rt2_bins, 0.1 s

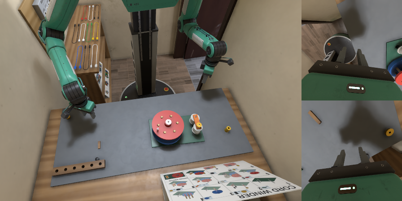R 389 -414 80, 0 1 -100, -53 -85 -1, 44. L 338 258 132, 0 0 -100, 82 -58 0, 35. Base. Camera 878 -198 851, -54 14 -83, 24 97 0

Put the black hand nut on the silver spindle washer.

0 128 127 128 128 128 128 153 128 127 128 128 128 128 174 129 135 128
